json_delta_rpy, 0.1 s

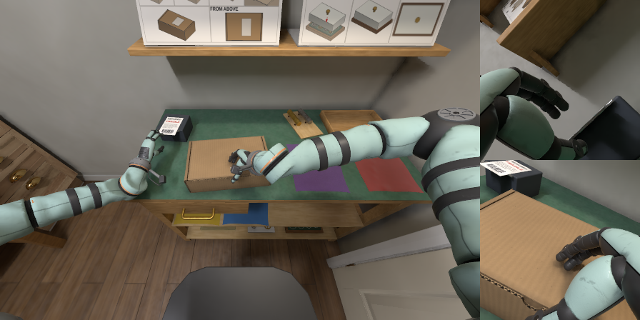R 454 24 104, -5 47 -88, 99 10 0, 66, tips 13 0 105, 18 79 106, 4 78 105. L 601 310 85, 86 -9 -51, -50 6 -86, 36, tips 13 -15 104, 18 -64 105, 4 -64 105. Base. Head 0 43. Camera 154 1 537, 62 0 -79, 0 -100 0

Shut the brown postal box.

{"left": {"position": {"x": 4.0, "y": -0.1, "z": -2.3}, "grip": 0.46}}
